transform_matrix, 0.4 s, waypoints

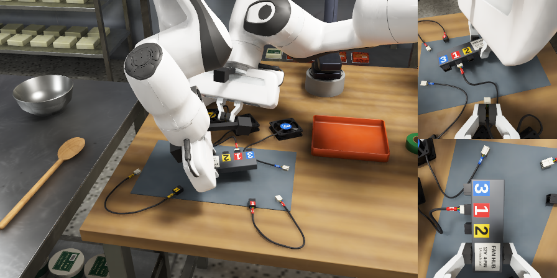R 397 -263 43, -25 33 -91, 96 17 -21, 37. L 269 -240 74, 63 -21 -74, -31 -95 0, 4. Camera 1151 -169 614, -82 -10 -56, -10 99 -4
right matrix: -0.082 0.964 -0.253 0.397 0.929 0.166 0.331 -0.263 0.361 -0.208 -0.909 0.043; gripper: 0.037
left matrix: 0.709 -0.309 0.634 0.269 -0.228 -0.951 -0.209 -0.240 0.667 0.004 -0.745 0.074; gripper: 0.004

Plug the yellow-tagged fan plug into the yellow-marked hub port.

right matrix: 0.395 0.840 -0.373 0.358 0.860 -0.196 0.471 -0.302 0.322 -0.507 -0.800 0.057; gripper: 0.027
left matrix: 0.618 -0.409 0.671 0.281 -0.272 -0.912 -0.306 -0.255 0.738 0.006 -0.675 0.101; gripper: 0.000
